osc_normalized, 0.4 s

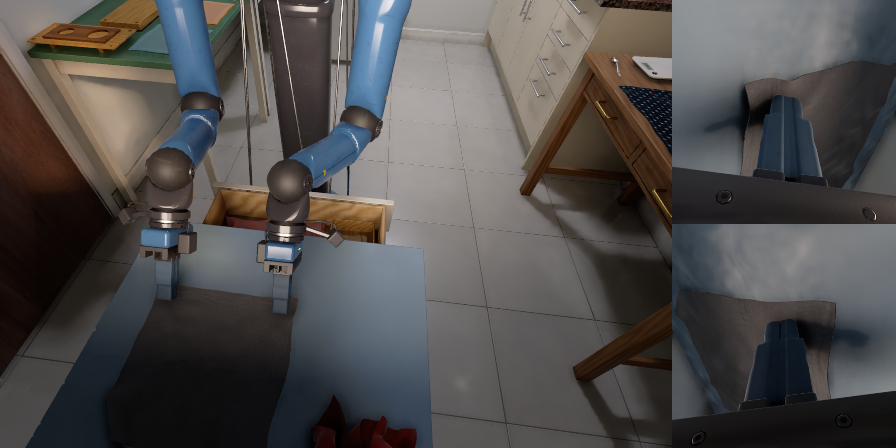R 595 -130 136, 67 0 -74, -74 -1 -67, 0. L 595 81 135, 66 0 -75, 75 0 66, 0. Base. Camera 892 199 727, -65 -5 -76, -11 99 3

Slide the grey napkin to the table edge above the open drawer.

[-0.229, 0.025, -0.007, 0.000, 0.000, 0.000, 0.90, -0.224, 0.021, 0.000, 0.000, 0.000, 0.000, 1.00, 0.000, 0.000, 0.000]
